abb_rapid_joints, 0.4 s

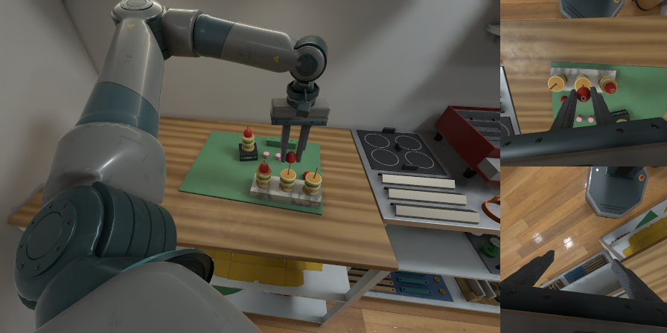R joints 83 47 -57 127 -76 115 -99, 463 -241 238, 0 0 -100, 0 100 0, 128. L joints 117 58 -113 121 -78 83 -74, 504 316 176, 0 0 -100, -73 69 1, 31. Torso joints 671. Base. Head 47 44. Camera 111 61 580, 49 53 -70, 73 -68 0
T_ROB_R: MoveAbsJ [83.5,47.1,-56.9,126.5,-76.1,115.2,-98.8], vmax, fine, tool0;
T_ROB_R: g_MoveTo 128.0;
T_ROB_L: MoveAbsJ [117.1,57.8,-113.2,120.6,-77.8,83.3,-74.2], vmax, fine, tool0;
T_ROB_L: g_MoveTo 30.8;
Set_torso [670.8];
Set_base [0.0,0.0,0.0];
Set_head [47.0,44.0];

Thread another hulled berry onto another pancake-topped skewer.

T_ROB_L: MoveAbsJ [115.9,57.8,-113.6,120.8,-79.0,82.3,-73.9], vmax, fine, tool0;
T_ROB_L: g_MoveTo 28.8;
Set_head [46.9,44.0];
